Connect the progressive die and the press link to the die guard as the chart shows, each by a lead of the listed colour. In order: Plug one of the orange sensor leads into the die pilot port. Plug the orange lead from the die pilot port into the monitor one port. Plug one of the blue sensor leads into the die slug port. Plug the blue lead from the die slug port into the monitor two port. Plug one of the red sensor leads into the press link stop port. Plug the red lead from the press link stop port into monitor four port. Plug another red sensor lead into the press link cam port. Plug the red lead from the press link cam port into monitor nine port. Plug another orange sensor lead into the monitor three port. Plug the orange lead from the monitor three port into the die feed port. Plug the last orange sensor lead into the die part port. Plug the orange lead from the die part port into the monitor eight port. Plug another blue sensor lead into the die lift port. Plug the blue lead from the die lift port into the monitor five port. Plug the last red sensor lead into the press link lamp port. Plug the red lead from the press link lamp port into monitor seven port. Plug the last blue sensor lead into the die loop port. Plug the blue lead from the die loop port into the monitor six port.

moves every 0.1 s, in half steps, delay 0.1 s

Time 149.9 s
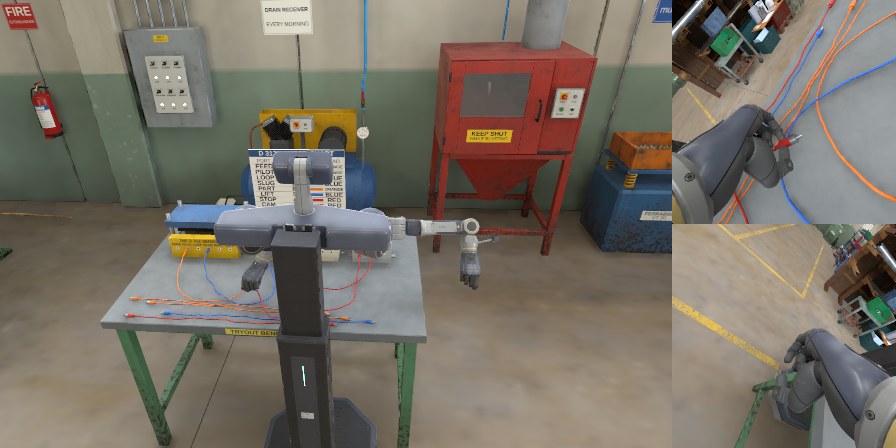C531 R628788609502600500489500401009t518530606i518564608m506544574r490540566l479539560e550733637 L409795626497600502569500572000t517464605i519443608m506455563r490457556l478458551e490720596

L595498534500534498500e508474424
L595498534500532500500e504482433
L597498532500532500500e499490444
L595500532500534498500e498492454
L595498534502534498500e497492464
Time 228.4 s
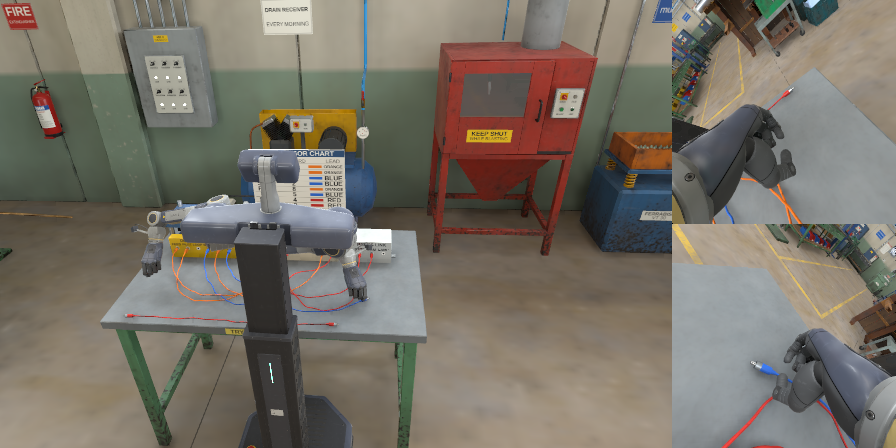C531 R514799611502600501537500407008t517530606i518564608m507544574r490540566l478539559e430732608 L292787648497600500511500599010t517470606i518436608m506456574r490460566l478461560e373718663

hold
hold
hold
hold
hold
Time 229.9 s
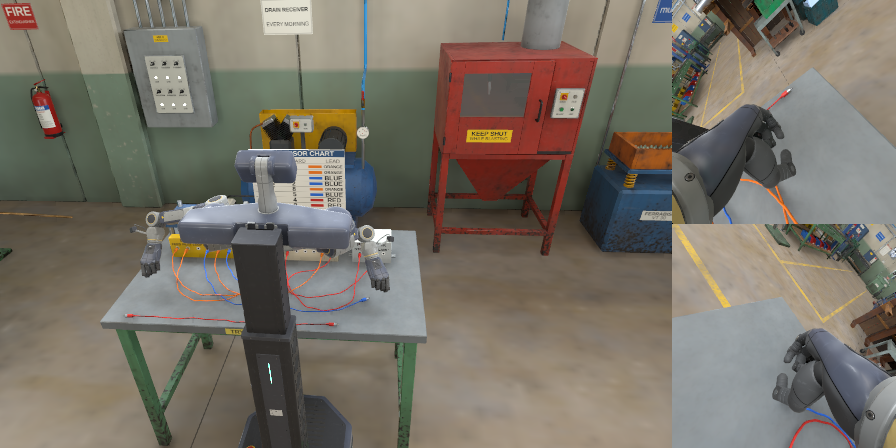C531 R542793616502600501536500407008t517530606i518564608m507544574r490540566l478539559e453739631 L292787648497600500511500599010t517470606i518436608m506456574r490460566l478461560e373718663

R568530507e562522526
R545522504e540514515
R524512501
R512506500
R506502499
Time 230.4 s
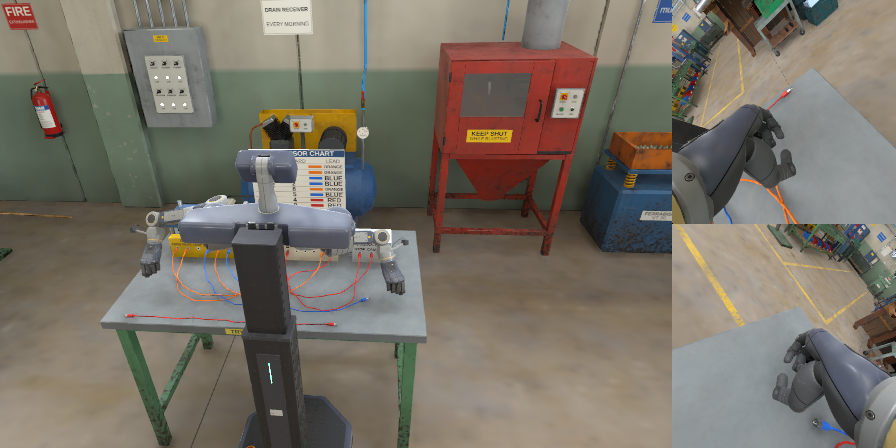C531 R553799617502600501537500407008t517530606i518564608m507544574r490540566l478539559e463742636 L292787648497600500511500599010t517470606i518436608m506456574r490460566l478461560e373718663

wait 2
R502502498
hold
R502500498
hold
B500501500
B498507500
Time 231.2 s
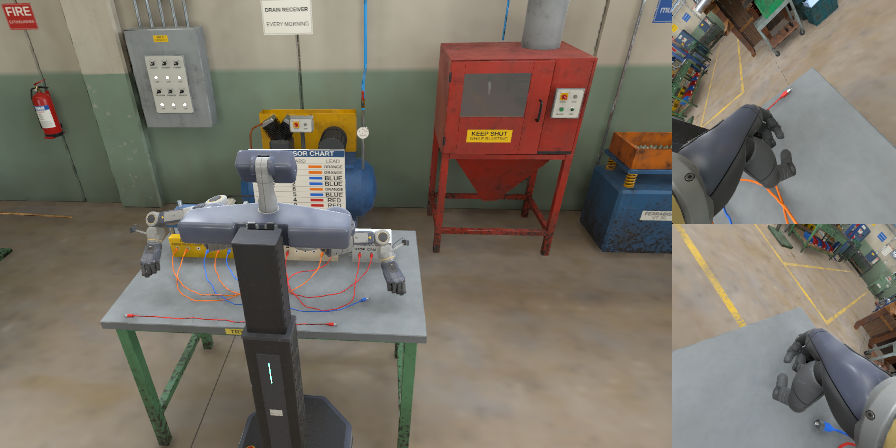C531 R553799617503600501537500407008t517530606i518564608m507544574r490540566l478539559e463742636 L292787648497600500511500599010t517470606i518436608m506456574r490460566l478461560e372718663

B494520500
B491533499
B488543499
B486550500
B486552500
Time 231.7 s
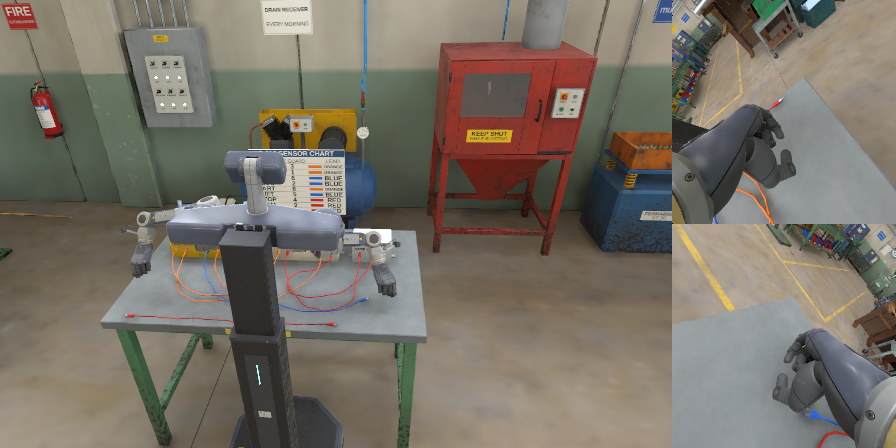C531 R537799614502600501536500407008t517530606i518564608m507544574r490540566l478539559e444742633 L276787646497600500511500599010t517470606i518436608m506456574r490460566l478461560e353718660

B487549500
B488543500
B491533499
B495519499
L508494499
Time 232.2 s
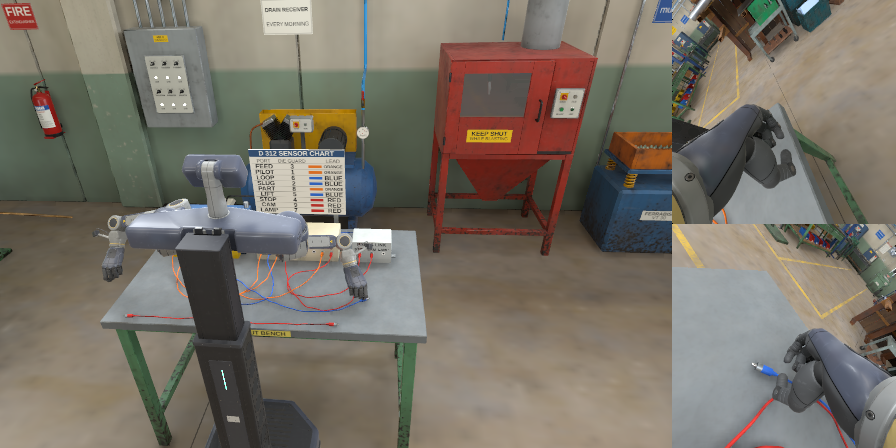C531 R514798611503600501536500407008t517530606i518564608m507544574r490540566l478539559e425742631 L252788643498600500511500599010t517470606i518436608m506456574r490460566l478461560e334718658

hold
hold
hold
hold
hold
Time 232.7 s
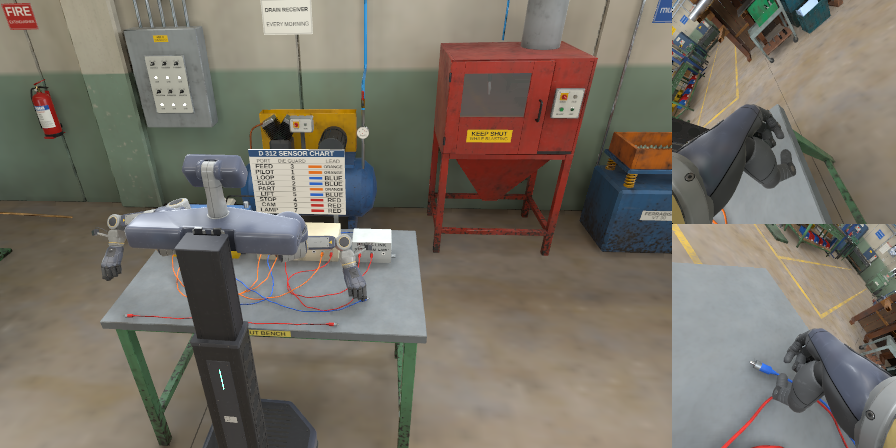C531 R514799611502600501536500407008t517530606i518564608m507544574r490540566l478539559e423742630 L252787643497600500511500599010t517470606i518436608m506456574r490460566l478461560e332718658

hold
hold
hold
hold
R510510501500494500500
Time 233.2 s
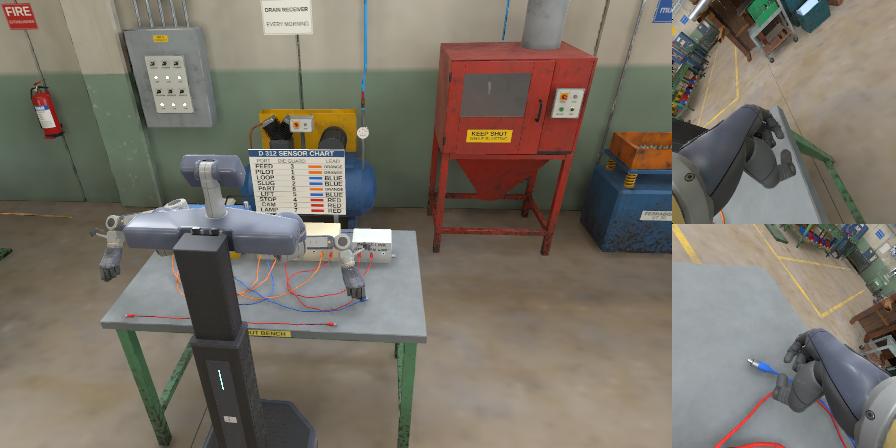C531 R513799611503600501536500407008t517530606i518564608m507544574r490540566l478539559e423742630 L252787643497600500511500599010t517470606i518436608m506456574r490460566l478461560e332718658

R519520503500488500500
R523530505500488500500
R521536505500490500500
R512534502500494500500
R506528497
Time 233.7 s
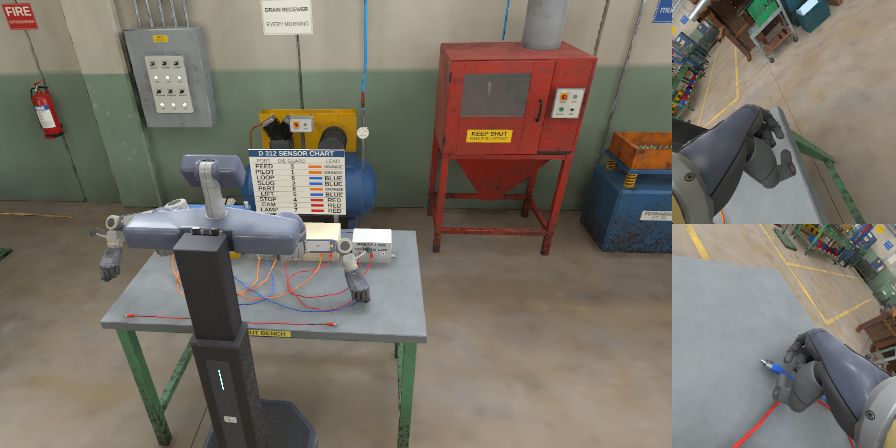C531 R517805613502600501544500410008t517530606i518564608m507544574r490540566l478539559e426746629 L251787643497600500511500599010t517470606i518436608m506456574r490460566l478461560e332718658

R502516498
hold
Rt500504501i500496501
hold
Ri500496501
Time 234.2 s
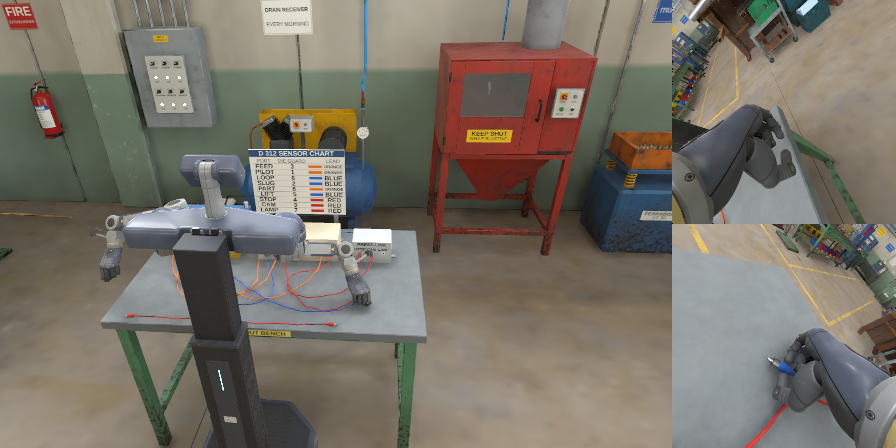C531 R518808613503600501545500411007t517531606i518563607m507544574r490540566l478539559e426748628 L251787643497600500511500599010t517470606i518436608m506456574r490460566l478461560e332718658

Ri500496501
Rt501500499i501498499
Rt502508495i502491495m500500498r500500498l501500498
Rt502515491i503486491m500500497r500500497
Rt502517491i503485492m500500497r500500497l501501497
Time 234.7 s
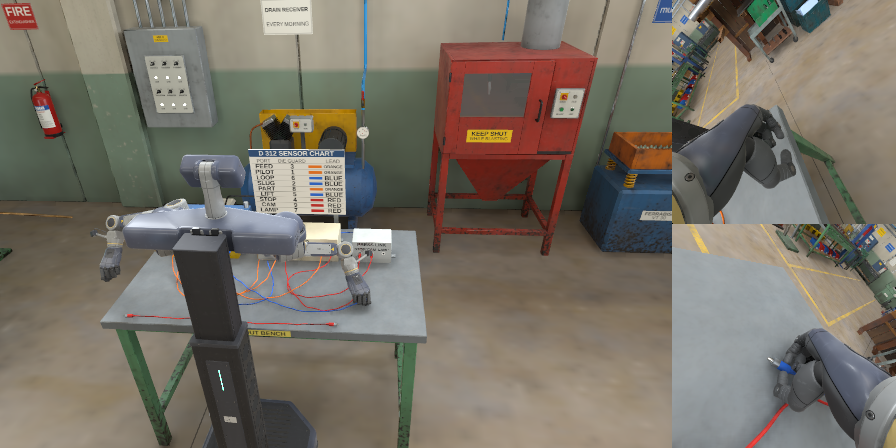C531 R518808613503600501545500411001t518535605i519558606m507544573r490540565l479539558e426748628 L251787643497600500511500599010t517470606i518436608m506456574r490460566l478461560e332718658

Ri503484492m500500497r500500497
R500504498t502517492m500500497r500500497l501500498
Rt502517491m500500497r500500497l500500498
Rm500500497r500500497l500500498
hold
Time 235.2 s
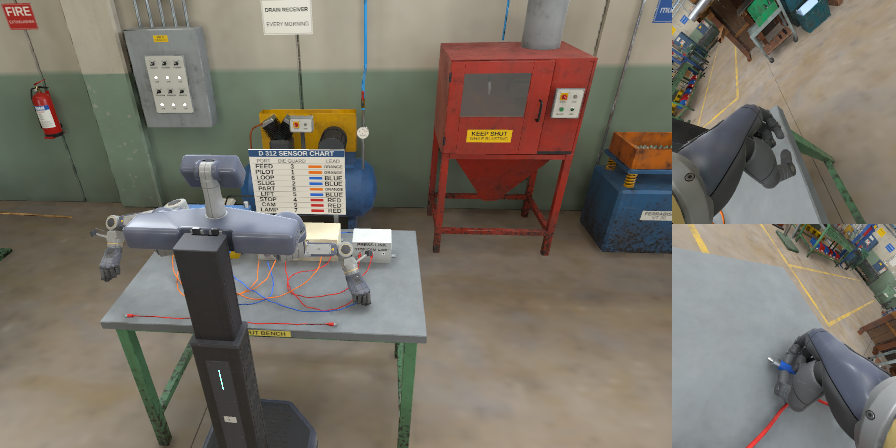C531 R518808613503600501545499411000t517536605i519558606m507544568r490540560l479540554e426748628 L251787643497600500511500599010t517470606i518436608m506456574r490460566l478461560e332718658

R500500498m500500497r500501497l500501498
R500490498
R498470500500498502500e495482511
R494446503t503517490m500501498r500501499l500501499e490472514
R476442513502492502500e470472504
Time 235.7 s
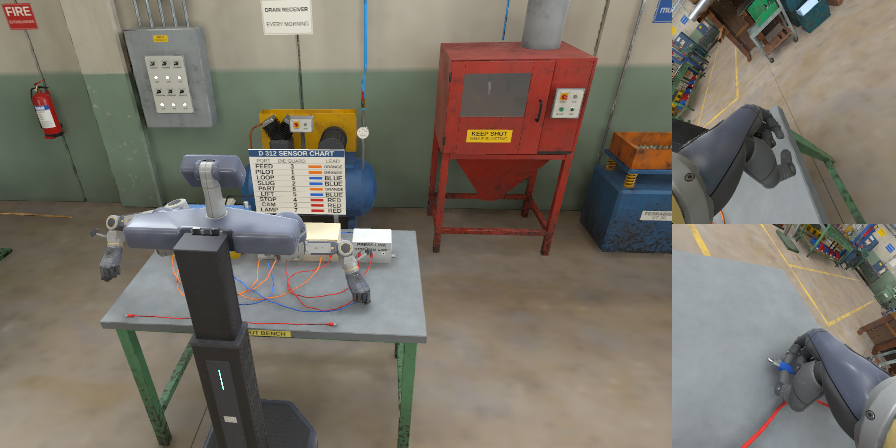C531 R517804613502600501546500411000t517536605i519558607m507544564r490541557l478541552e425744630 L251787643497600500511500599010t517470606i518436608m506456574r490460566l478461560e332718658

R449458527505482503500e442474486
R429474538505474505500r499501499e425478468
R419488543503470508500e421480456
R417496546503470508500e427480452
R417498546505470507500e432480449
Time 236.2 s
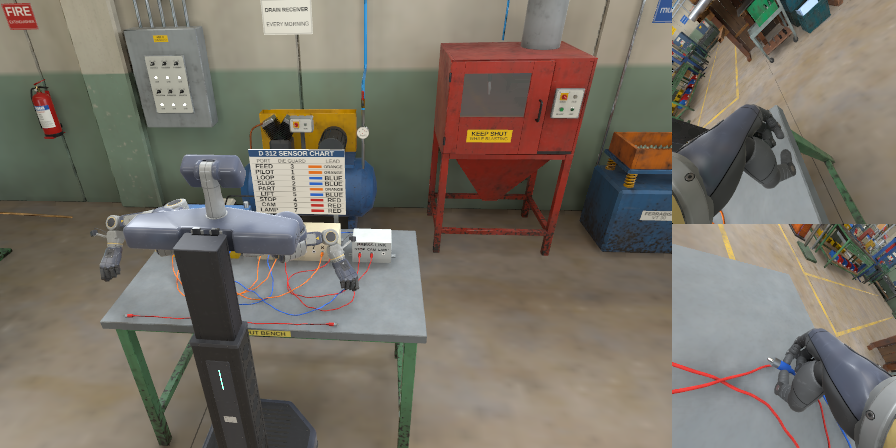C531 R500795623497600504563505423000t517536605i519558607m507545563r490542556l478542551e405738621 L251787643497600500511500599010t517470606i518436608m506456574r490460566l478461560e332718658

R418498548505470507500e438480448
R418498548505470505500e446478447
R418496548505470507500
R417496546505470507500
R417498546505470507500
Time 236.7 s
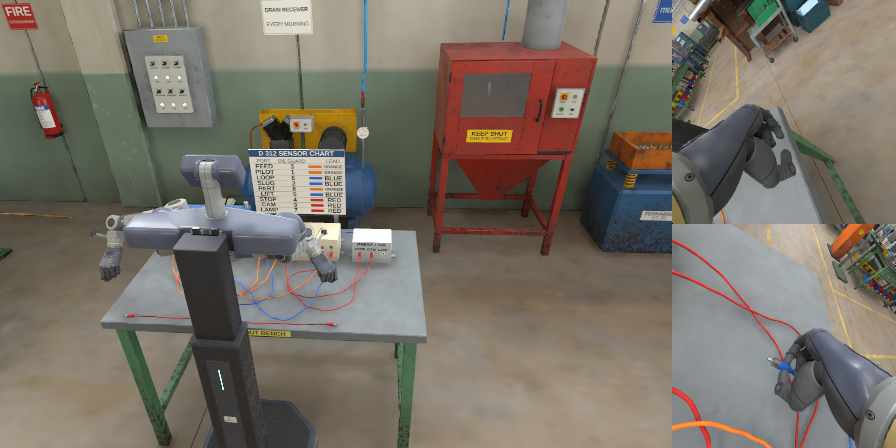C531 R476794637490599507582512445000t517536605i519558607m507545563r489542556l478542551e391733605 L251787643497600500511500599010t517470606i518436608m506456574r490460566l478461560e332718658

R418498548505470507500
R418496548505470507500e477480465
R418496548503470508500e479480469
R423496545503472506500e486486474
R433498538505476505500e491490481
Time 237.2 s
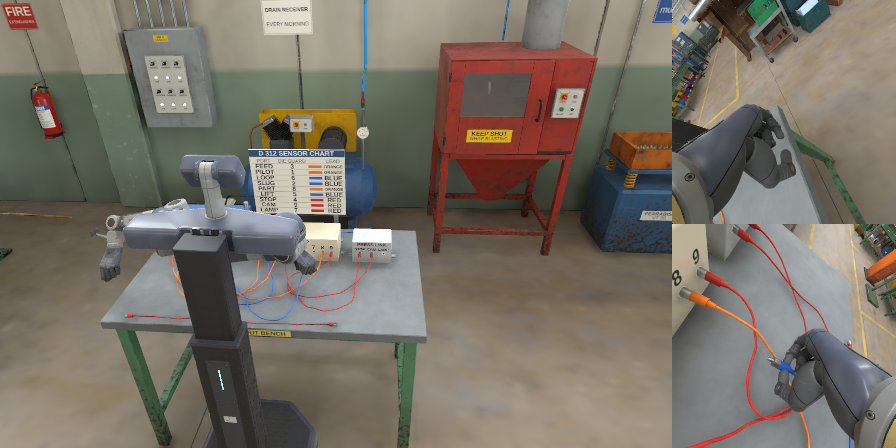C531 R452793651482598506594519471000t517536605i519558607m507545563r489542556l478542551e384729594 L251787643497600500511500599010t517470606i518436608m506456574r490460566l478461560e332718658

R449498527505482505500e492492485
R470498516503488504500
R487498508
R494498503500498502500
hold
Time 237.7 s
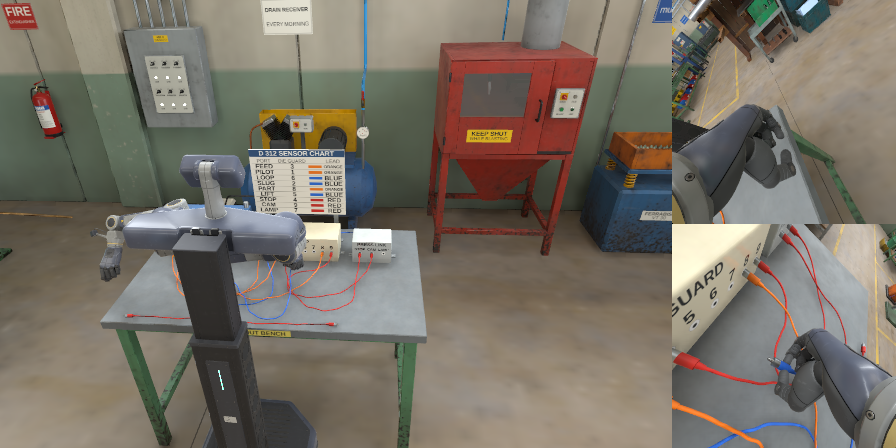C531 R442793657478597506596522483000t517536605i519558607m507545563r489542556l478542551e383728592 L251787643497600500511500599010t517470606i518436608m506456574r490460566l478461560e332718658

R500500500
hold
hold
hold
R504500512502498500500
R504500528
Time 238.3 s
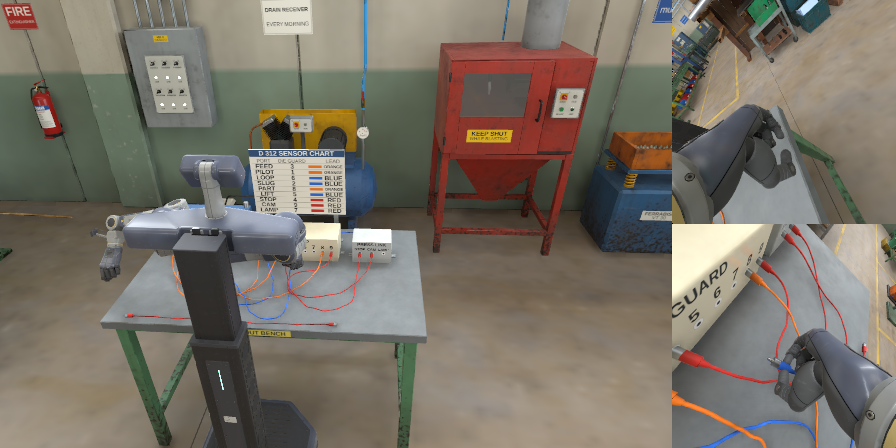C531 R441793658478597506596523484000t517536605i519558607m507545563r489542556l478542551e383728593 L251787643497600500511500599010t517470606i518436608m506456574r490460566l478461560e332718658

R507502550
R507506568e524500559
R508508570e526498559
R508508559e527500551
R506506544
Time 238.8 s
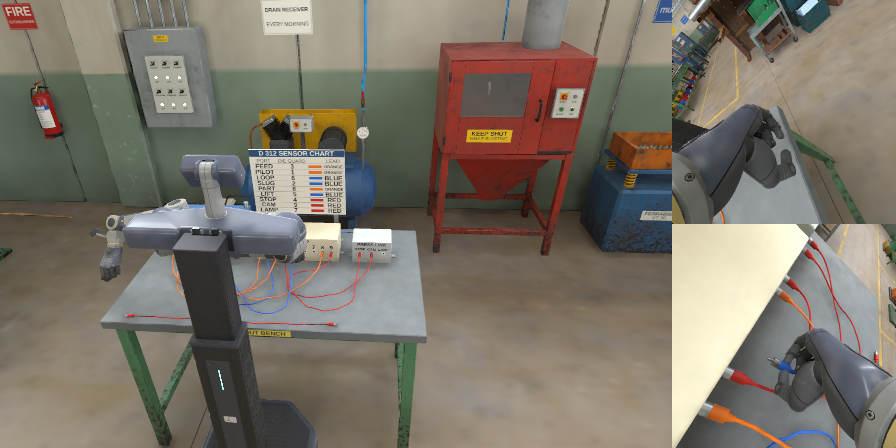C531 R443795675478597506596522484000t517536605i519558607m507545563r489542556l478542551e390728607 L251787643497600500511500599010t517470606i518436608m506456574r490460566l478461560e332718658

R504506532
R505504523
R505500520
R504498516
R502498512
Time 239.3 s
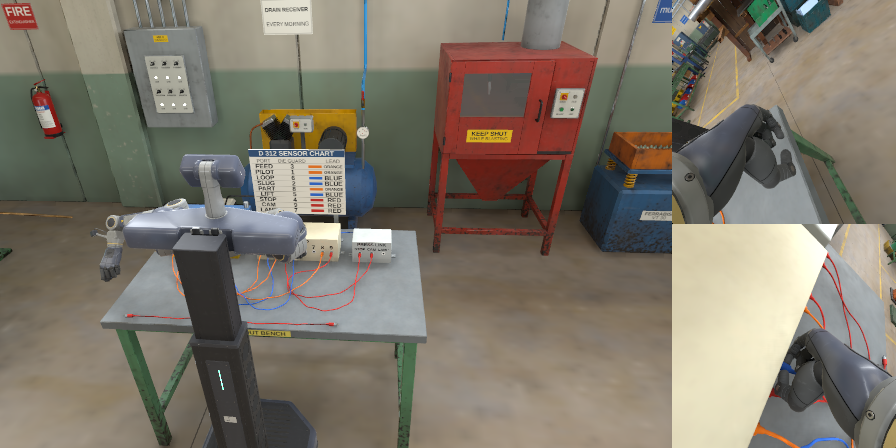C531 R444796682478597506596523485000t517536605i518558607m507545563r489542556l478542551e394729613 L251787643497600500511500599010t517470606i518436608m506456574r490460566l478461560e332718658

R502498512
R502498514t503516491i504484489r500501499
R500496518
R501496520
R501496522
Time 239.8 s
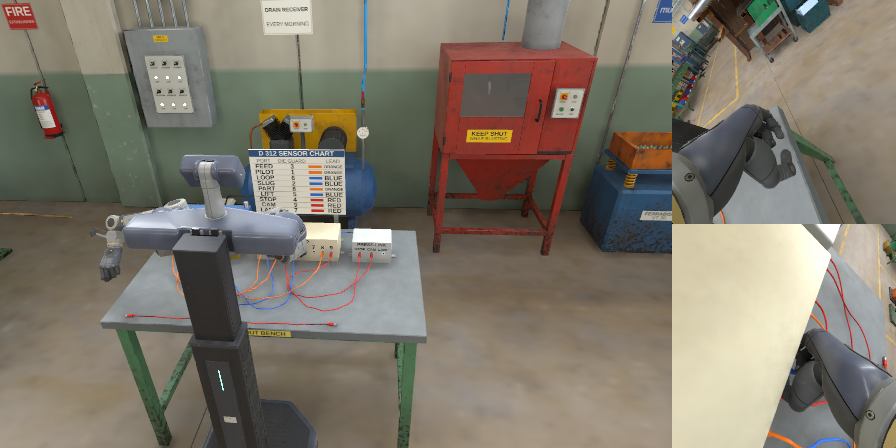C531 R444796684478597506596522484000t516536605i518558607m507545563r490543556l478542551e395729615 L251787643497600500511500599010t517470606i518436608m506456574r490460566l478461560e332718658

R499498522
hold
hold
hold
R500498502
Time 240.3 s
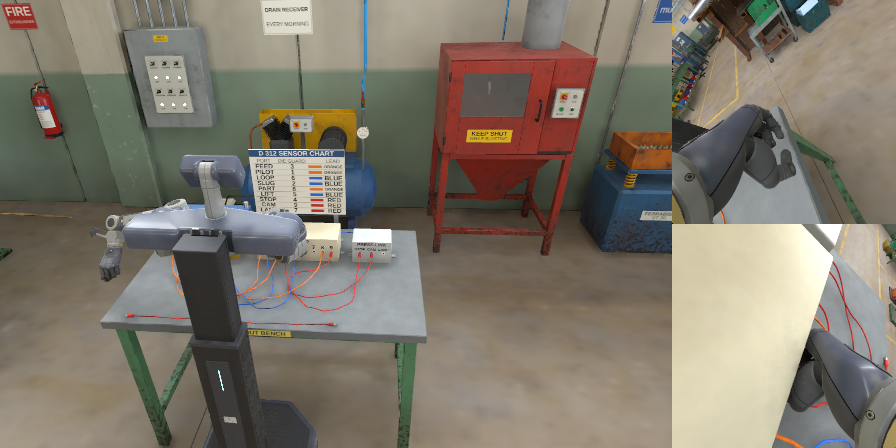C531 R444796685478597506596522483000t515537605i518558607m507545563r490543556l478542551e396729616 L251787643497600500511500599010t517470606i518436608m506456574r490460566l478461560e332718658

R501498490500500500500t504512494i503487493e491494491
R500500488t501504498i501495498
Rt499500500i500501500
Rt499498500i500502500
Rt499497501i500503500
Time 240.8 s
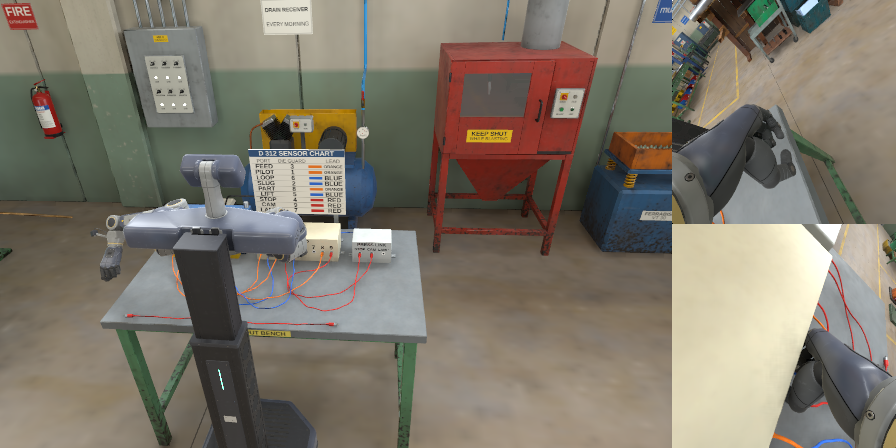C531 R444796685478597506596522483003t516535605i518561607m507545563r490543556l478542551e395728615 L251787643497600500511500599010t517470606i518436608m506456574r490460566l478461560e332718658

Rt499497500
hold
Rt499498500
Rt499499500
hold
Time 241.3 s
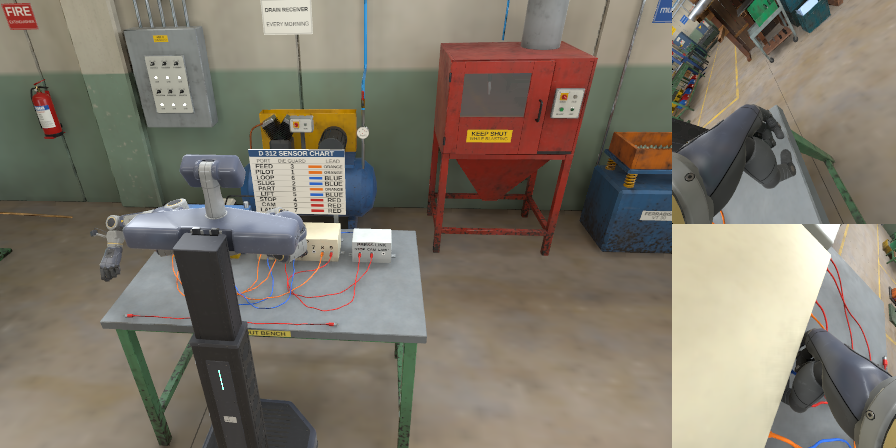C531 R444796684478597506596522483007t514532605i518562607m507545563r490543556l478542551e395728614 L251787643497600500511500599010t517470606i518436608m506456574r490460566l478461560e332718658

R501496496
R503488492
R506478487t501500500i500501500m500500501r500499501l500500501
R511464474500504500500t502499500i499501500m500499505r500498504l501498503
R516454457500510498500t502499501i499501500m500499506l500499503
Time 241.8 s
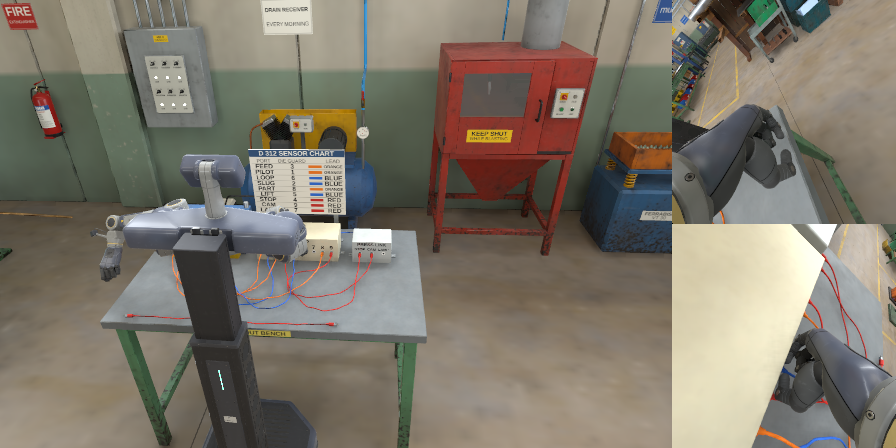C531 R445793682478597506596523483007t515531605i518563607m507545563r490542556l478542552e394727614 L251787643497600500511500599010t517470606i518436608m506456574r490460566l478461560e332718658

R524464438498520498500t502499501m500500506r500499506l501498505e481482480
R526482424495530497500m500500506e485490482
R527492418495534497500m499500505r500500504l501499504e487500478
R527494418495534497500e489502479
R527498418494534497500r500500502e492504483
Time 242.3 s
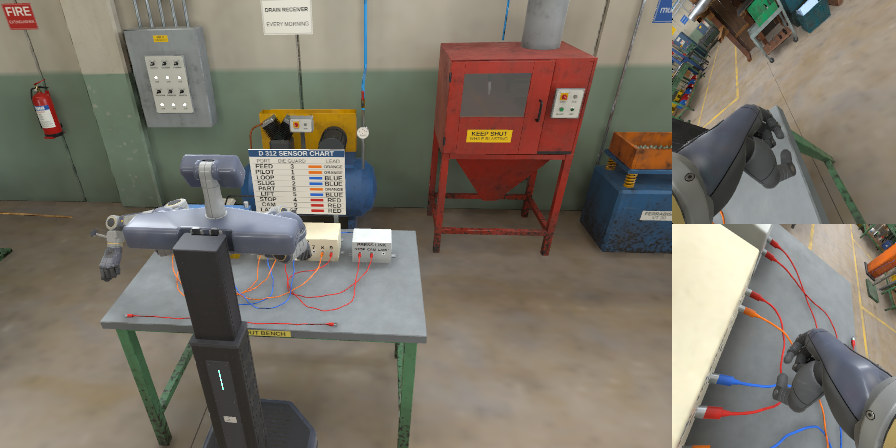C531 R452786661483598509588519457008t517531606i518564607m506544573r490541564l479539559e388724606 L251787643497600500511500599010t517470606i518436608m506456574r490460566l478461560e332718658

R527500418494534497500m500500501l500500501e494506485
R527504418494534497500r500500501e494506487
R527508418495536497500e496508488
R527510420495534495500e499508490
R527510420494534497500e499506496
